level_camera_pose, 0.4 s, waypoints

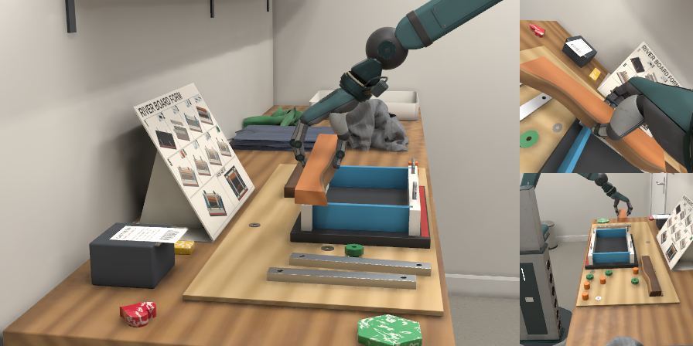R 109 294 1346, -1 100 0, -98 -1 18, 40, tips 15 19 124, 20 74 125, 4 74 125. Base. Camera 462, 0 23 97, 100 1 0
R527573587499600500402499518040t500500500i500500500m500500500 B500500500

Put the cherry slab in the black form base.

R538570594501600503402500520025t503539486i500474492m501486495
